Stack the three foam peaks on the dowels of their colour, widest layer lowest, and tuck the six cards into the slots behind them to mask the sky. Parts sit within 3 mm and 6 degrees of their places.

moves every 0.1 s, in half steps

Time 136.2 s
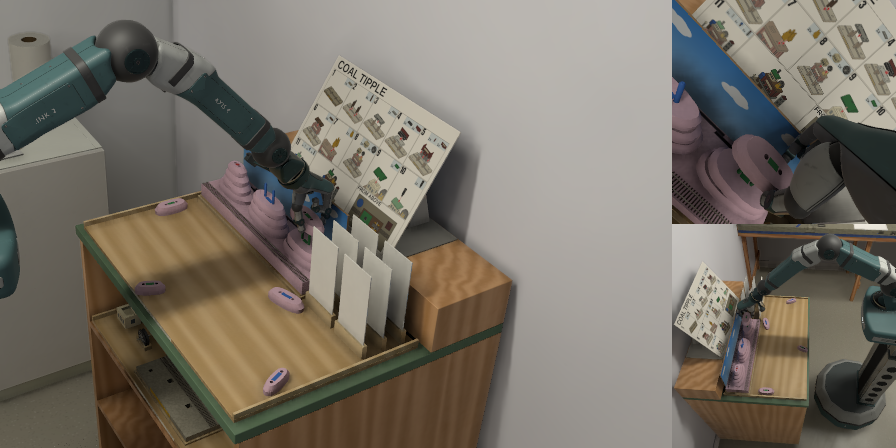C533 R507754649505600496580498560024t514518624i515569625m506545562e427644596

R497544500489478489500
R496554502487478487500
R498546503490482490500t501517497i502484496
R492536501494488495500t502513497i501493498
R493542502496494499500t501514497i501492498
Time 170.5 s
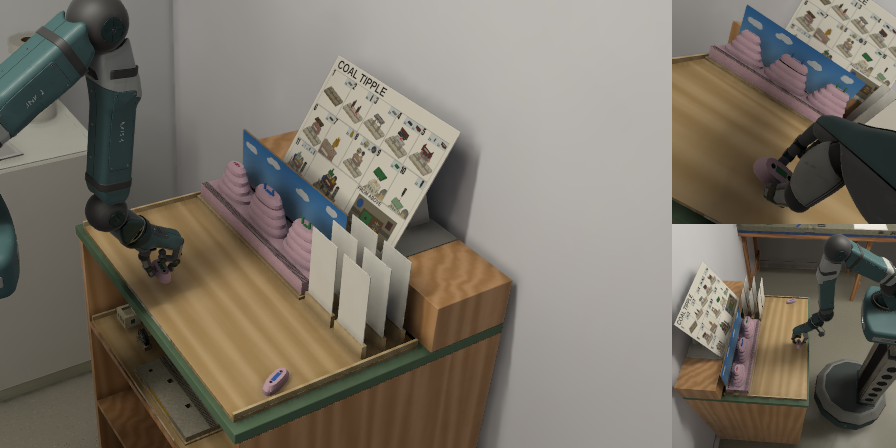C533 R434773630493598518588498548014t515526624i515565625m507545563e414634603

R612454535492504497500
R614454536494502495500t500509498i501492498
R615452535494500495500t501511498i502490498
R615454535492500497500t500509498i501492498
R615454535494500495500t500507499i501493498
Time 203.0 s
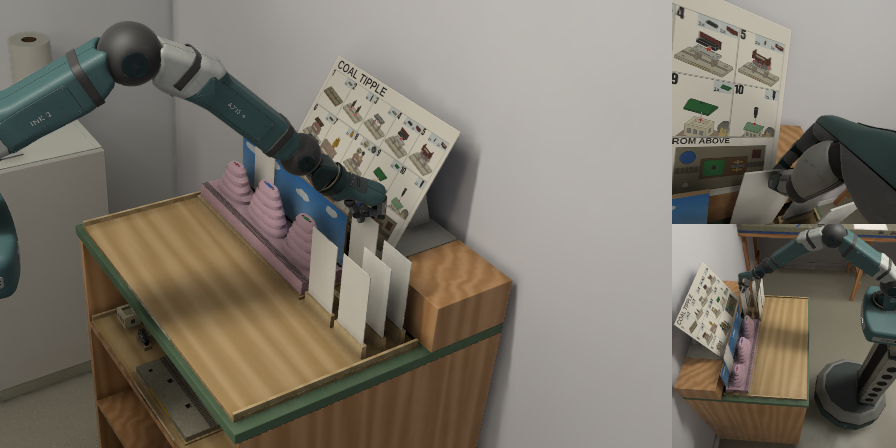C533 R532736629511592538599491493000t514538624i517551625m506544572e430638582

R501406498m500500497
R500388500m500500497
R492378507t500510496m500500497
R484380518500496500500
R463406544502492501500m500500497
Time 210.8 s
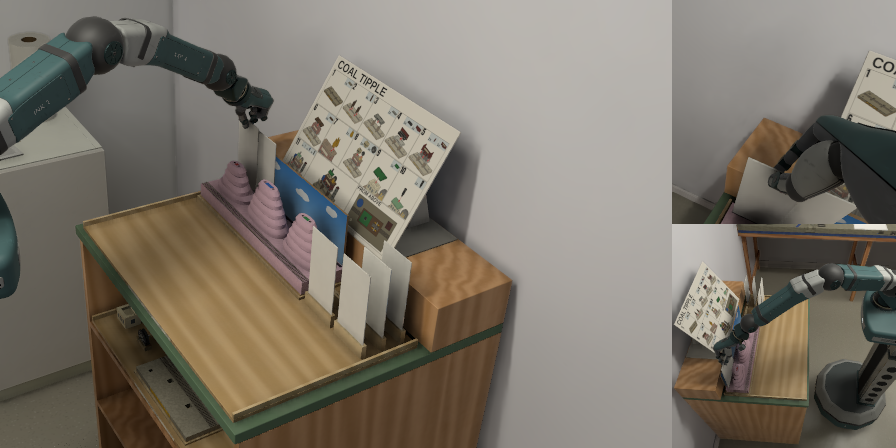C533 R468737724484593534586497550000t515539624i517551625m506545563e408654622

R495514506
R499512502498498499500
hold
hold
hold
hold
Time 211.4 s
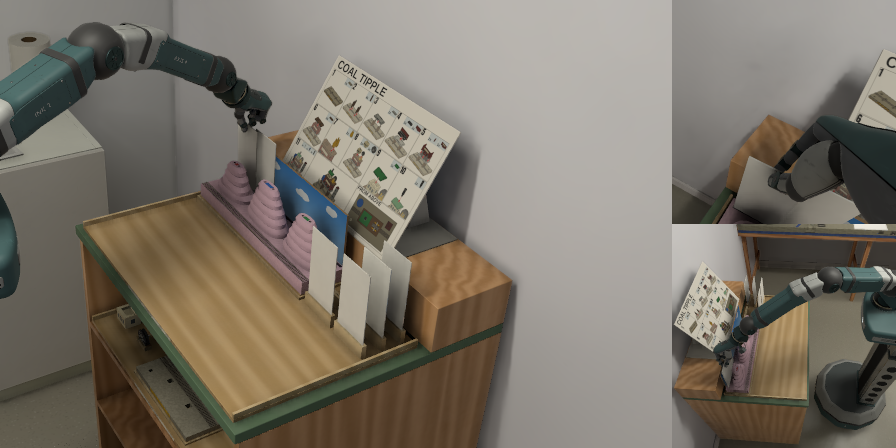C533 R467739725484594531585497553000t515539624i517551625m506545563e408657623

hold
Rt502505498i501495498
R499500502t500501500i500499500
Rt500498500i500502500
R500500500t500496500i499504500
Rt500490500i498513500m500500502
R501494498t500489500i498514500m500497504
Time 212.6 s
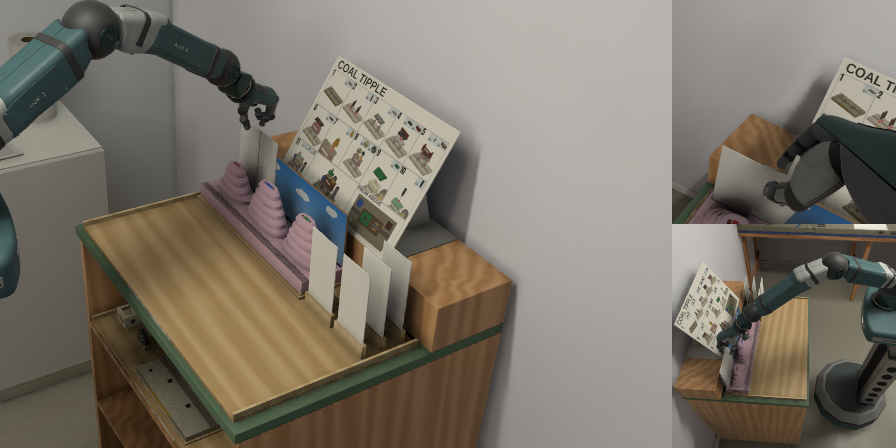C533 R473731710487594530587496549011t515528624i515565625m506543570e408645617

R551500380495510496500m500500502
R551502380494510495500m500500502
R551502380494510495500m500500502
R552502378495512496500m500500502
R554504377494514498500m500500502
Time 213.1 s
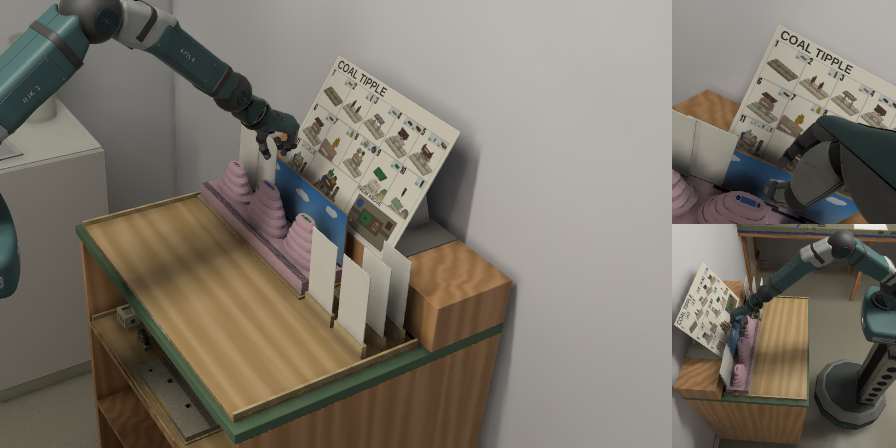C533 R487732678494596528591494540011t515528624i515565625m506543573e412632603

R552504378492514497500m500501502
R552502378492512497500
R552502378494514495500
R554504377495514496500
R555502378492514497500
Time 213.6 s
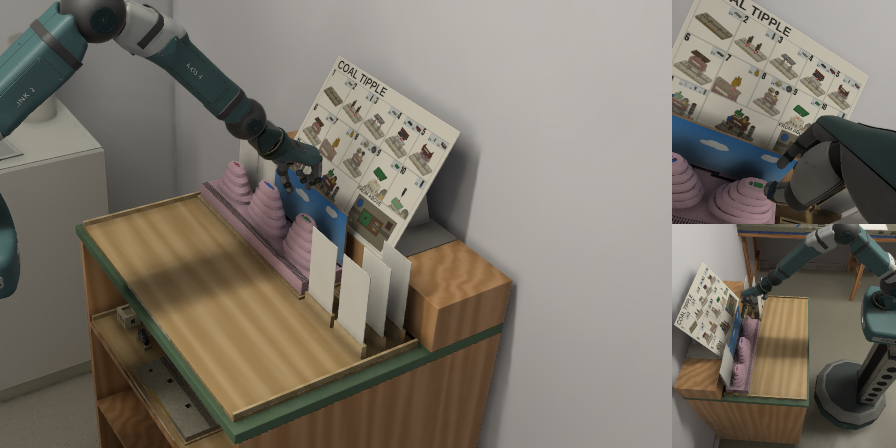C533 R499732649500597523595492529011t515528624i515565625m507544574e416626590

R554502377494516498500
R552502378494516498500
R550504384494514498500
R539514411494510498500
R524522443497506498500
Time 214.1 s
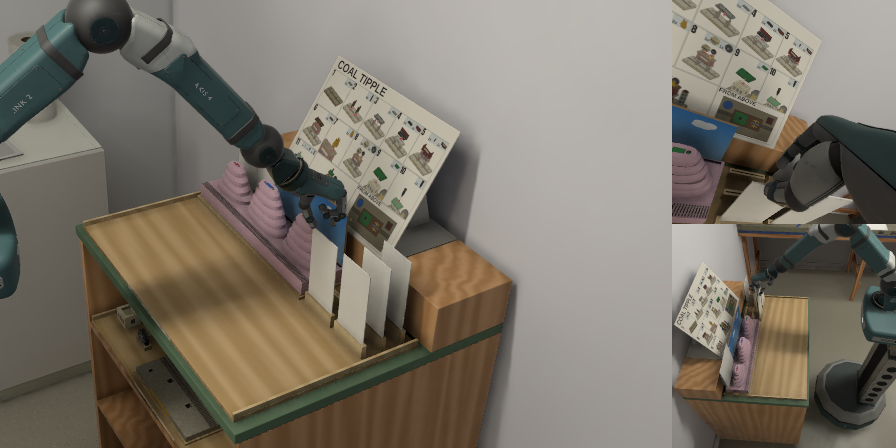C533 R512735619505598517598492517011t515528624i515565625m507544574e421625579

R512516471498504499500
R504506488
hold
hold
R500516497t500504500i500496500
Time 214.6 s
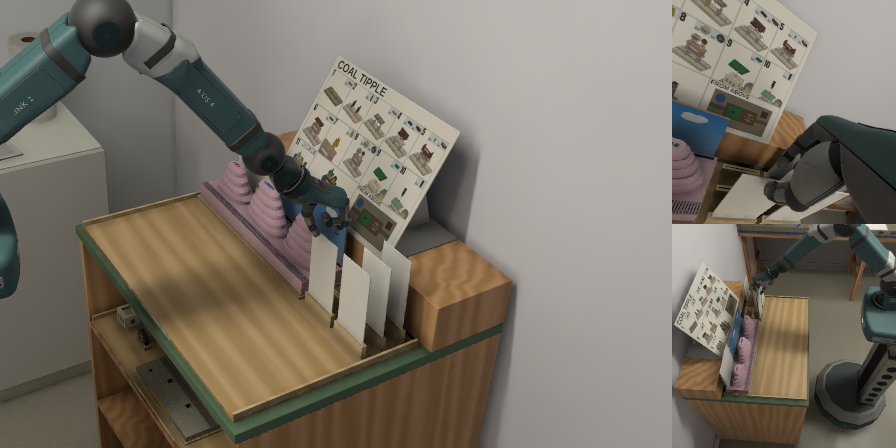C533 R513736616506598517598491516011t515528624i515565625m507544574e423626578

R498528496
R497528498i500496500
R498520499t500503500i500495500
Rt500503500
R500502500i501495500
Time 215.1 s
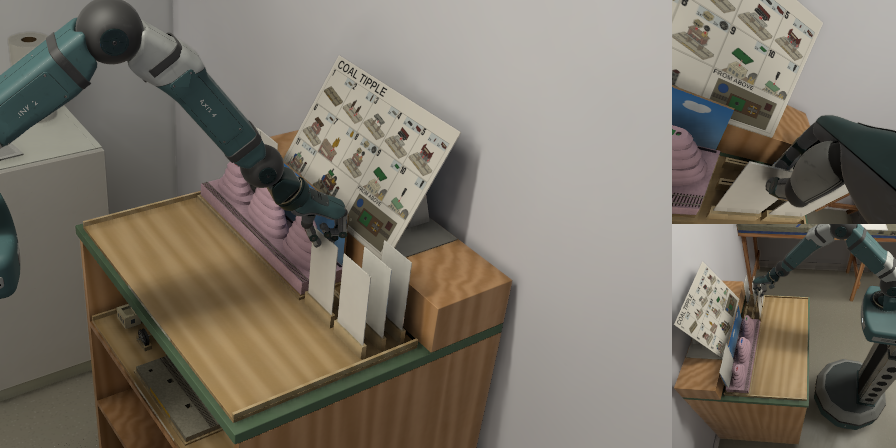C533 R513742616506598517598492516002t515534624i516558625m506544574e425629578

Rt500503500i501495500
Rt500503500i501495500
Rt500503501i501495500
Rt499503501i500496500
Rt500504500
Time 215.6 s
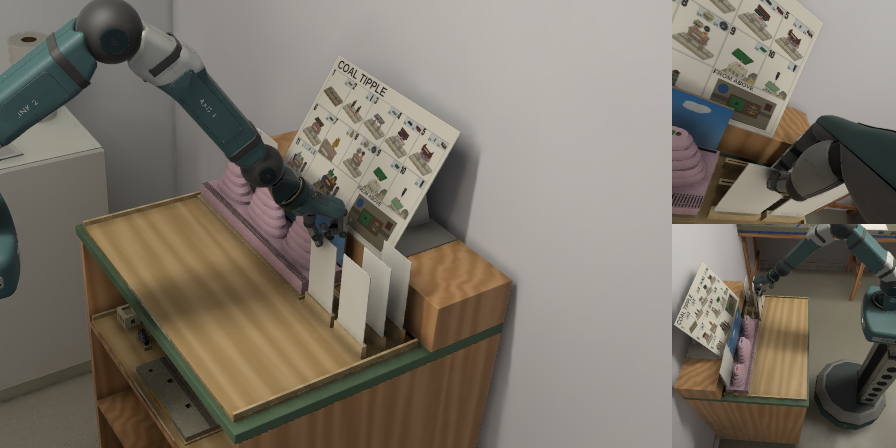C533 R513742616506598517598491516000t515537625i517553626m506544574e425629578

R500496500t500503499i500496499
R500478500t501507497i501492497m500500498
R499456502t501511496i502487495m500500497
R493442509500498500500t501512495m500500497
R483436522500496500500t502512496m500500497
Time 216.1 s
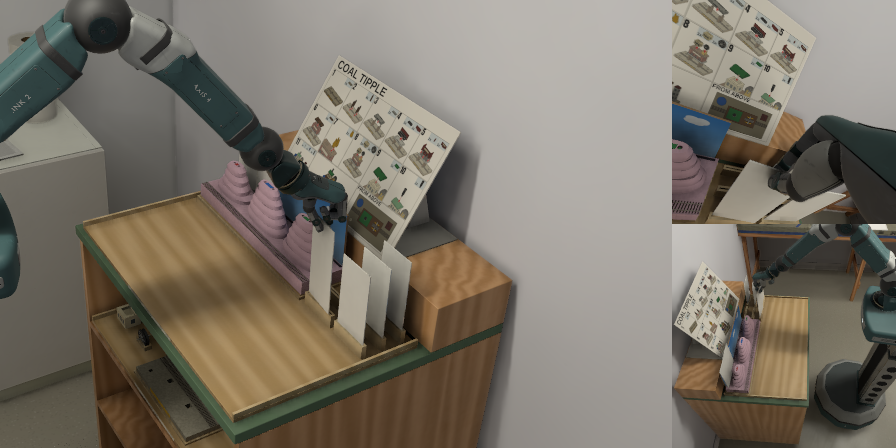C533 R512732617506598517598491517000t515538624i517551625m507544571e421625577

R471428543503494500500m500500497
R459418562504492501500m500500497
R452414571503490502500m500500497
R451414576503488502500
R456424585505488504500m500500497
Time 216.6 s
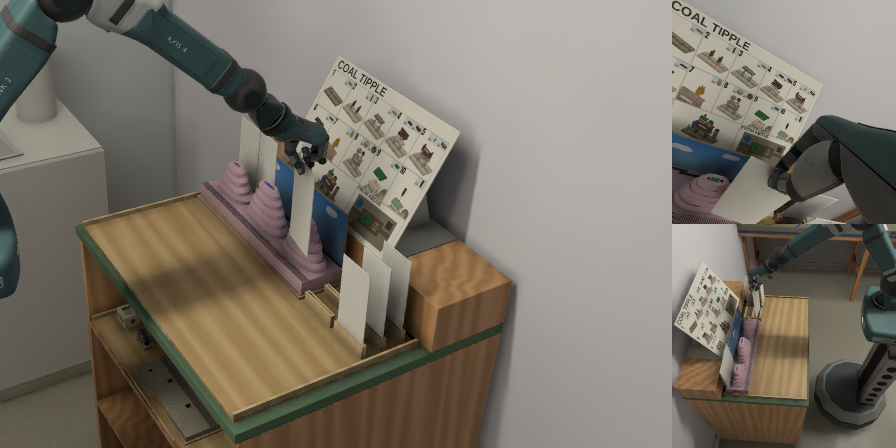C533 R500710634503598521596491525000t515538624i517550625m507544567e408614579

R463438598505488504500
R474460614505488504500m500500497
R482478623506488502500
R489492621506488502500
R492500611506490502500m500501498
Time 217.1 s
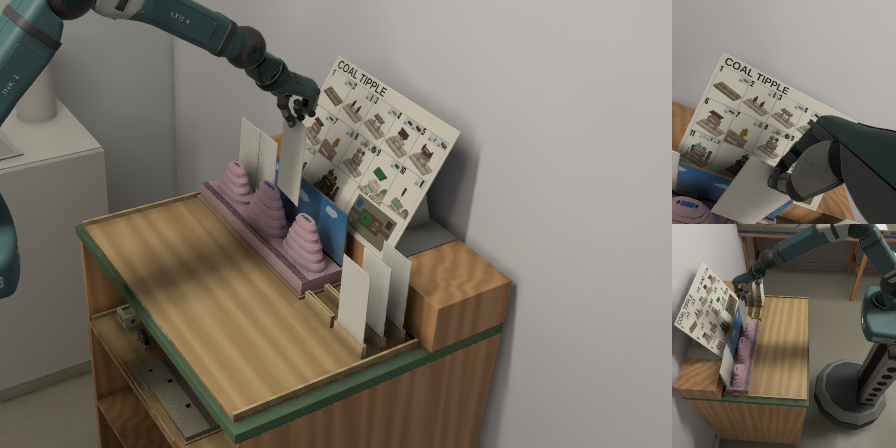C533 R495702664498597525593493535000t515538624i517550625m507544564e406617588

R495502588504492501500
R496502560
R497500530502498501500
R497500510
hold
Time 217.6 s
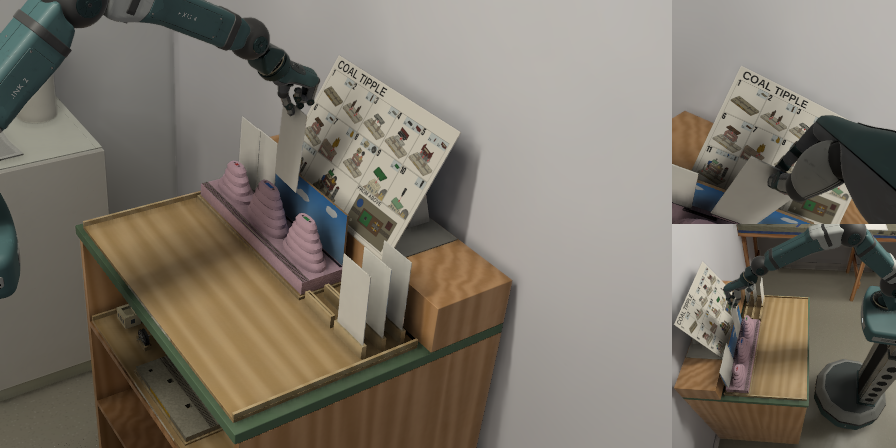C533 R494703675496596526592494538000t515538624i517550625m507545562e409622595

hold
hold
R505520504501500498500
R512542507
R518562509502502501500
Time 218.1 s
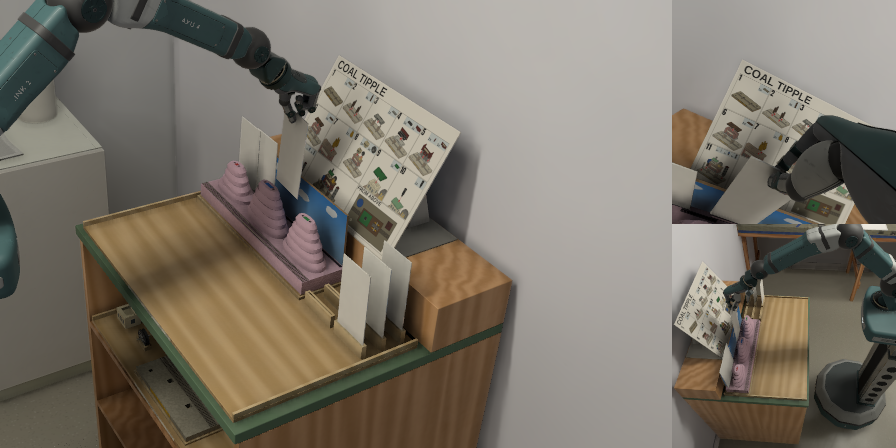C533 R496709677497596527592493538000t515538624i517550625m507545562e410624596

R521572512
R520576510503502500500
R518574509
R513560506
R506546502
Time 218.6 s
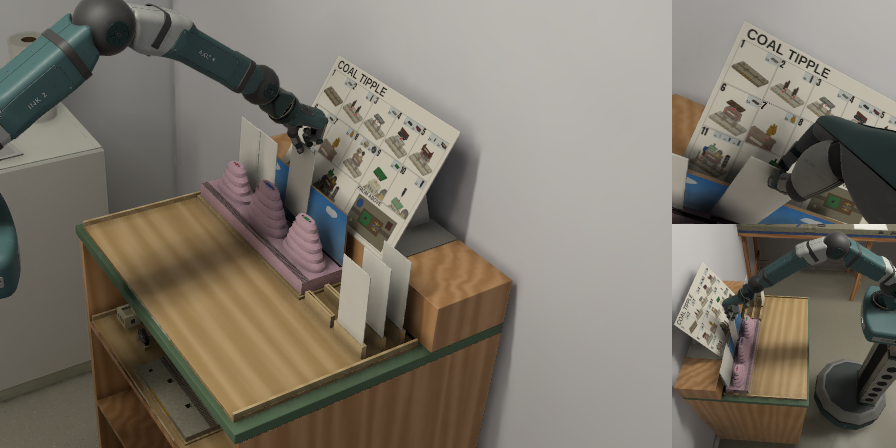C533 R500727679497596528593493537000t515538624i517550625m507545562e417636601

R503526500
R500510500
R500502500
R498502499
hold
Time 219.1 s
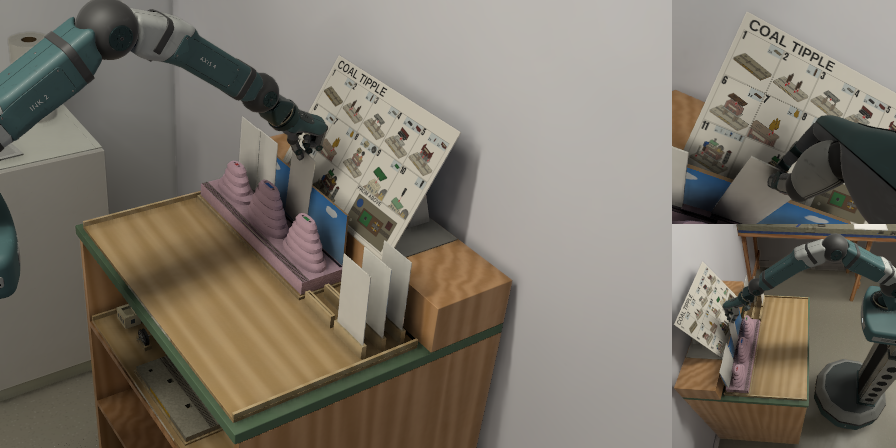C533 R500730679497596528593492536000t515538624i517550625m507545562e418638602

hold
R500500500500500500500
hold
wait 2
R501500498
R502502497
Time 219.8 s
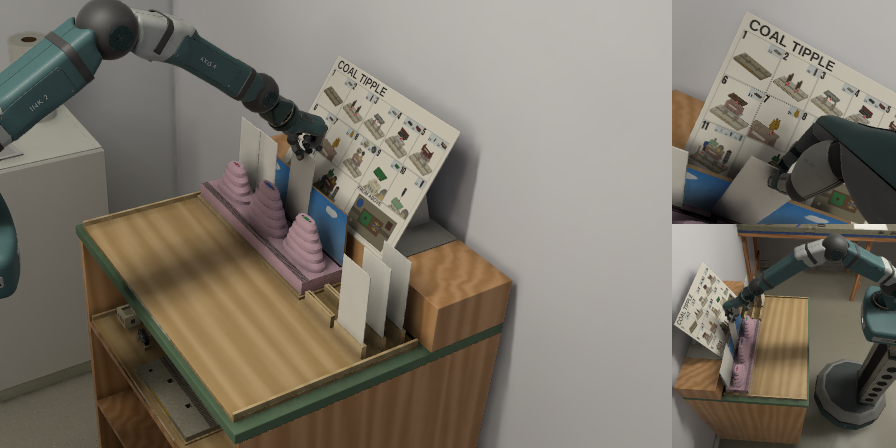C533 R500730679497596528593492536000t515538624i517550625m507545562e418638602

hold
hold
R498500499
hold
hold
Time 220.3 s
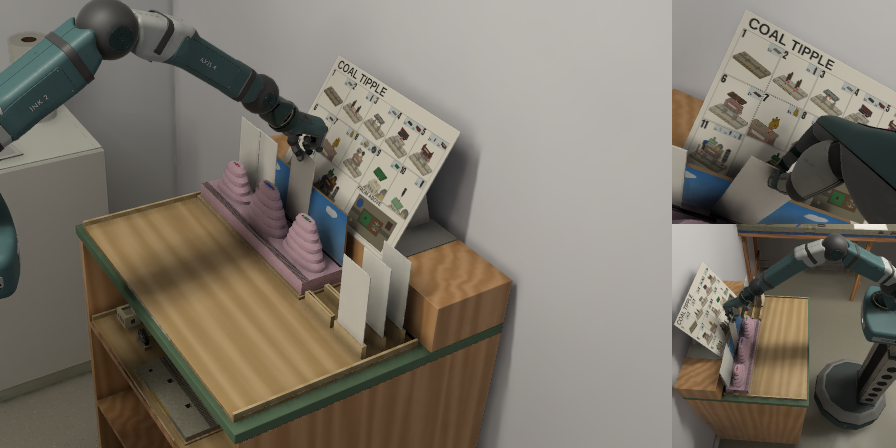C533 R501731679497596528593492536000t515538624i517550625m507545562e418638602

hold
R500502500
R499504502
R499504502
R500504500
R502502497
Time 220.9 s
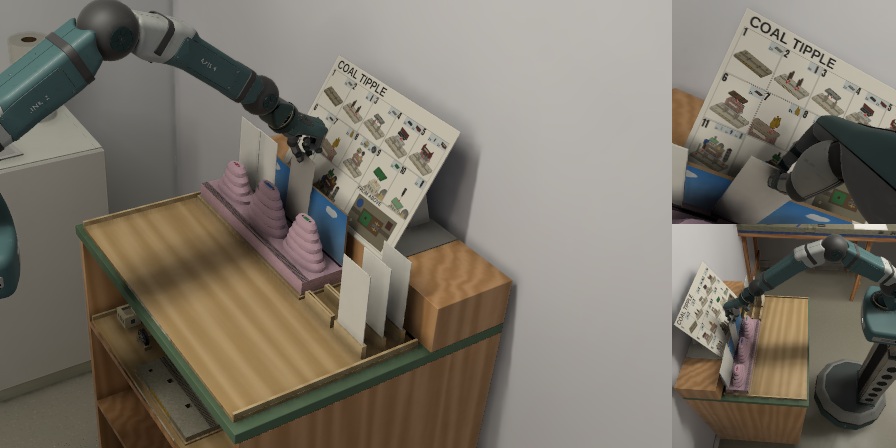C533 R500732679497596528593492536000t515538624i517550625m507545562e419638602

R505502494
hold
hold
hold
R500508500
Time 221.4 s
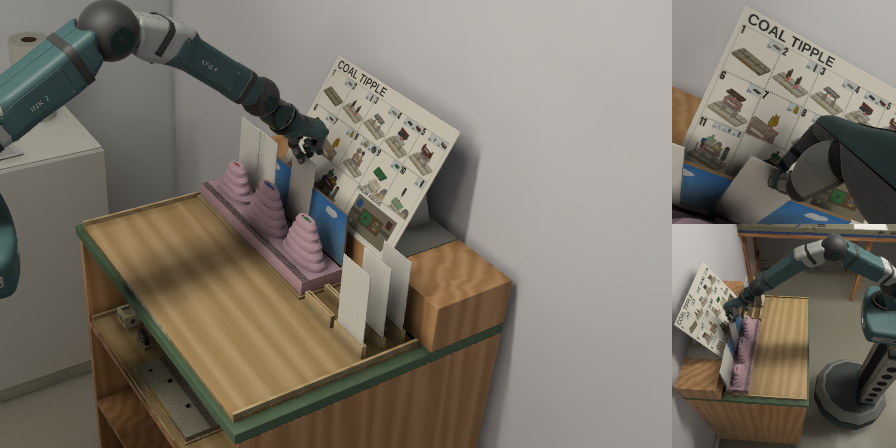C533 R501732678497596528593492536000t515538624i517550625m507545562e419638602

R499514502
R497514508494492498500
R492510514489484494500
R488512516488482493500
R488516516488482493500
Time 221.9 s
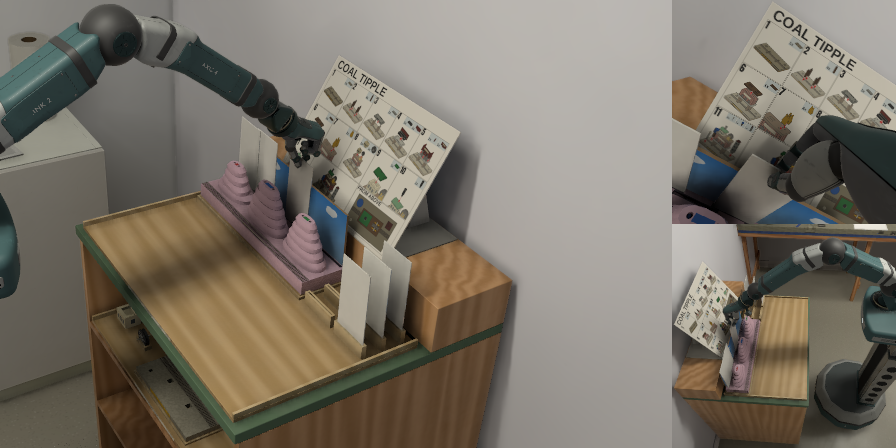C533 R499735680498598521589492545000t516538624i517550625m507545562e419641604

R490518515489484494500
R493518512491486495500
R495514506
R498510503
hold
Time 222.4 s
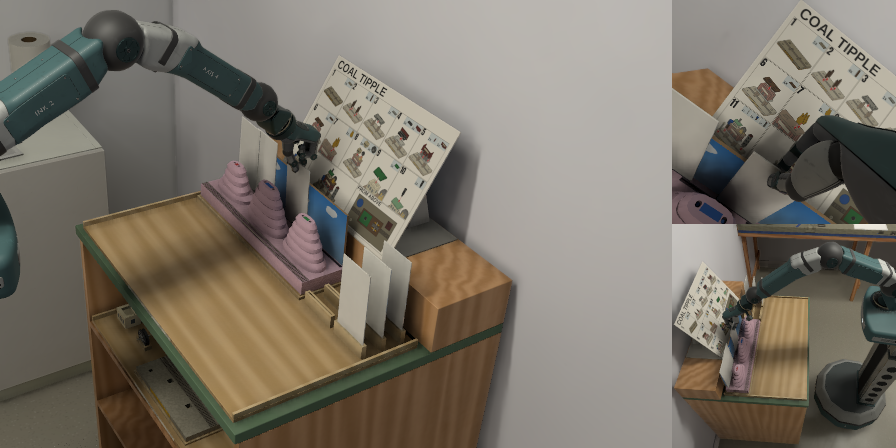C533 R498740683500599515584492554000t516538624i517550625m507545562e420644606

R500502500
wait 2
Rt500509497i502492497
R500498500t500503499i501497499
Rt500499500i500501500
Rt500497500i499503500
Rt500495500i499505500
R498494499t499486500i498516499m500500502
